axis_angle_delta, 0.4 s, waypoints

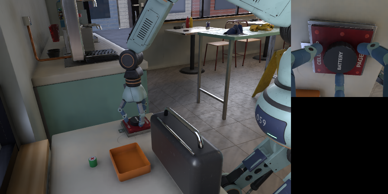R 474 -196 40, 0 1 -100, -97 22 0, 66, tips 0 -40 147, 36 21 146, -36 21 146. Base. Camera 526 574 458, -11 -92 -39, -99 15 -6

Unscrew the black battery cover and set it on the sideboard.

position: 0.0 0.0 0.1; rotation: -0.49 -0.87 0.07 0.3; gripper: 5.3; thumb: 0.0 0.8 0.0; index: -0.6 -0.4 0.0; middle: 0.6 -0.4 0.0
base: 0.0 0.0 0.0
